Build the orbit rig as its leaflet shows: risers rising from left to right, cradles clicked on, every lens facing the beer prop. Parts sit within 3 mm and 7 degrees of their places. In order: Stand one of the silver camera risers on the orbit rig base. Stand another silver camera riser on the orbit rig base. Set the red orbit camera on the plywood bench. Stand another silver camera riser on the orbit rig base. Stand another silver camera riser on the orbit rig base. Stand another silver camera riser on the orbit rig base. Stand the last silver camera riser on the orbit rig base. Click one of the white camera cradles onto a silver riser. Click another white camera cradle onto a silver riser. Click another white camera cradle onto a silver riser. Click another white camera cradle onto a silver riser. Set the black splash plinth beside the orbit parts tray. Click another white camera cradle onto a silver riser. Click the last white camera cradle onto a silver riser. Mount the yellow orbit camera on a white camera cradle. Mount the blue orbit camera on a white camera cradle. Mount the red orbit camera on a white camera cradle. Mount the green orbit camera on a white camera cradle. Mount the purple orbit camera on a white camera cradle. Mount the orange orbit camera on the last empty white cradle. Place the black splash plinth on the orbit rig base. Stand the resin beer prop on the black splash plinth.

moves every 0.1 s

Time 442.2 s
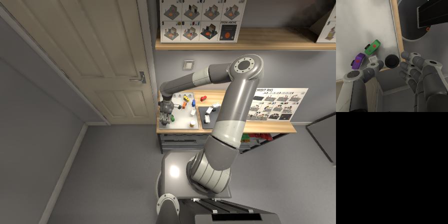C556 R500693362497599486474485405043t500466676i530532678m500532678r470532678e578568339

R482513495e487508511
R491510498e494507507
Re498504503
R500501500
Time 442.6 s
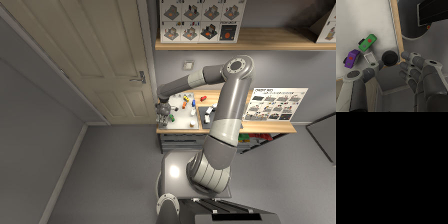C556 R497697362497599486474485405043t500466676i530532678m500532678r470532678e574571342

hold
hold
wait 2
R501500500
R501500499
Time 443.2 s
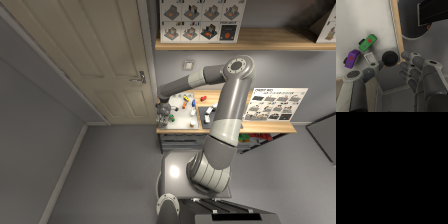C556 R497697362497599486474486405043t500466676i530532678m500532678r470532678e574571342

R501500499
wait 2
Ri500501500m500501500r500501500
Rt500492503i500513503m500509502r500514503
Rt500473506i500540504m500527505r500543503
